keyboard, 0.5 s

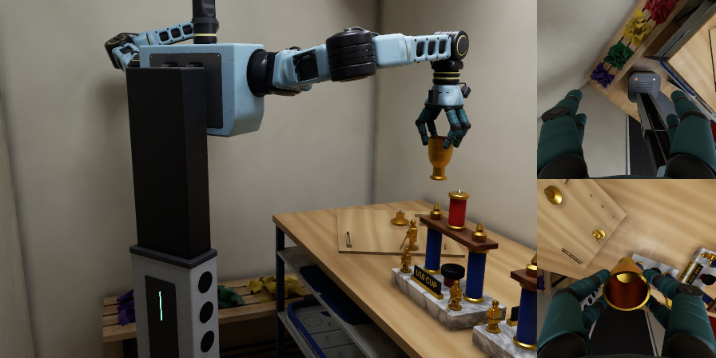R 413 199 1207, -1 100 1, 58 1 -81, 41, tips 19 -28 130, 19 29 131, -19 28 131, -19 -29 131. L -201 115 1785, 0 100 0, 85 0 -53, 112, tips 19 66 131, 19 -66 131, -19 -66 131, -19 66 131. Base. Camera 534, 0 23 97, 100 1 0

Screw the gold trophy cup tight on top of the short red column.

R> a5 r27 s114 q35 x15
